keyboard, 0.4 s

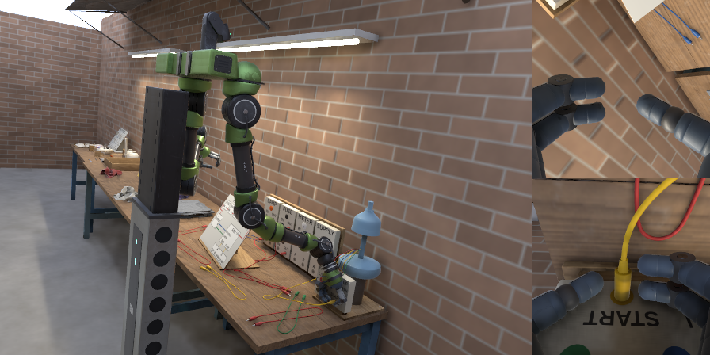R 367 764 1491, 12 99 8, -64 2 77, 26, tips 0 -23 130, 12 21 131, -12 20 131. L -232 388 2171, 64 66 39, -77 55 33, 24, tips 0 21 130, 12 -20 131, -12 -20 131. Base. Camera 808, 2 19 98, 99 -13 0

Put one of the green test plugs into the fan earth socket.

R> a11 r9 s7 x2
